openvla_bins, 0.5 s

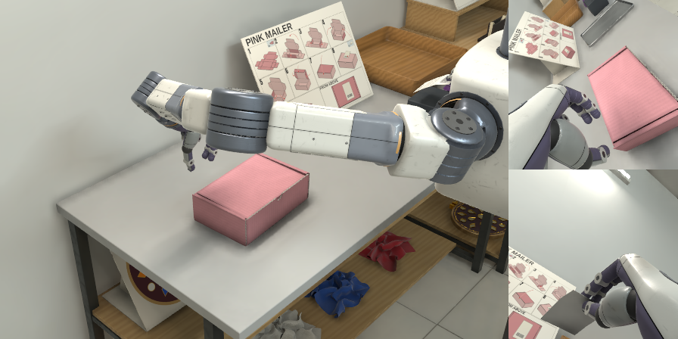R 533 -243 1852, -75 -11 65, -20 -90 -39, 0, tips 15 39 124, 25 50 126, 6 51 125, -10 43 56, -22 42 51. L -118 -21 1498, -1 83 55, -60 44 -67, 40, tips 15 -19 124, 23 -74 125, 6 -74 125, -10 -40 67, -21 -39 60. Base. Camera 967, 0 -84 -54

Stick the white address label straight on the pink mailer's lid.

56 156 84 128 128 128 0 128 128 128 128 128 128 128 128 128 128 128 128 128 128 128 129 128 128 128 128 128 106 128 128 128 128 128 128 128 128 128 128 128 128 128 128 128 128 128 128
